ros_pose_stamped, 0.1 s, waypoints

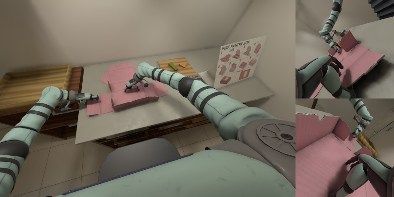R 551 -21 811, 1 1 -100, 9 100 1, 62, tips 13 -13 102, 13 88 104, 5 37 62. L 512 239 816, 4 -24 -97, -16 96 -24, 30, tips 13 -10 91, 13 -68 91, 5 -37 62. Base. Head -14 53. Camera 102 -16 1398, 51 -15 -85, -25 -97 2
right_pose: {position: {x: 0.5510, y: -0.0208, z: 0.8106}, orientation: {x: 0.047, y: 0.999, z: 0.006, w: 0.002}}
right_gripper: {position: 0.0624}
right_thumb: {thumb_x: 0.0132, thumb_y: -0.0129, thumb_z: 0.1018}
right_index: {index_x: 0.0130, index_y: 0.0875, index_z: 0.1040}
right_middle: {middle_x: 0.0053, middle_y: 0.0365, middle_z: 0.0622}
left_pose: {position: {x: 0.5115, y: 0.2386, z: 0.8156}, orientation: {x: -0.080, y: 0.989, z: -0.120, w: 0.012}}
left_gripper: {position: 0.0296}
left_thumb: {thumb_x: 0.0131, thumb_y: -0.0102, thumb_z: 0.0908}
left_index: {index_x: 0.0129, index_y: -0.0679, index_z: 0.0913}
left_middle: {middle_x: 0.0048, middle_y: -0.0369, middle_z: 0.0620}
base: {forward: 0.0000, left: 0.0000, turn_left: 0.000}
head: {pan: -0.250, tilt: 0.929}

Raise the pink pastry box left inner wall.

right_pose: {position: {x: 0.5491, y: -0.0236, z: 0.7945}, orientation: {x: 0.043, y: 0.999, z: 0.006, w: 0.000}}
right_gripper: {position: 0.0466}
right_thumb: {thumb_x: 0.0163, thumb_y: -0.0025, thumb_z: 0.1045}
right_index: {index_x: 0.0131, index_y: 0.0741, index_z: 0.1068}
right_middle: {middle_x: 0.0053, middle_y: 0.0365, middle_z: 0.0623}
left_pose: {position: {x: 0.5157, y: 0.2011, z: 0.8556}, orientation: {x: -0.077, y: 0.990, z: -0.122, w: 0.008}}
left_gripper: {position: 0.0295}
left_thumb: {thumb_x: 0.0134, thumb_y: -0.0104, thumb_z: 0.0908}
left_index: {index_x: 0.0126, index_y: -0.0680, index_z: 0.0913}
left_middle: {middle_x: 0.0048, middle_y: -0.0369, middle_z: 0.0622}
head: {pan: -0.241, tilt: 0.927}
